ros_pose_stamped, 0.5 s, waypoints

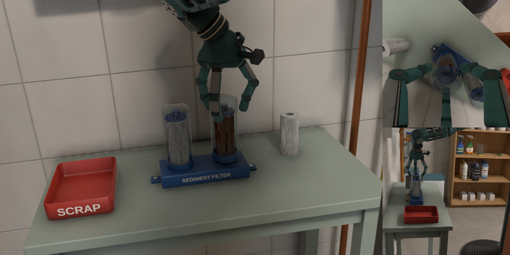R 570 223 152, 0 0 -100, -35 94 0, 65, tips 0 -41 152, 35 20 152, -35 20 152. Camera -214 147 454, 90 17 -40, 15 -99 -7
pose: {position: {x: 0.5700, y: 0.2229, z: 0.1521}, orientation: {x: -0.178, y: 0.984, z: 0.000, w: 0.001}}
gripper: {position: 0.0648}
thumb: {thumb_x: 0.0000, thumb_y: -0.0411, thumb_z: 0.1522}
index: {index_x: 0.0352, index_y: 0.0203, index_z: 0.1521}
middle: {middle_x: -0.0350, middle_y: 0.0202, middle_z: 0.1518}

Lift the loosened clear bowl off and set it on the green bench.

pose: {position: {x: 0.5703, y: 0.2223, z: 0.1517}, orientation: {x: -0.179, y: 0.984, z: 0.001, w: 0.000}}
gripper: {position: 0.0427}
thumb: {thumb_x: 0.0000, thumb_y: -0.0268, thumb_z: 0.1495}
index: {index_x: 0.0203, index_y: 0.0116, index_z: 0.1483}
middle: {middle_x: -0.0211, middle_y: 0.0120, middle_z: 0.1485}
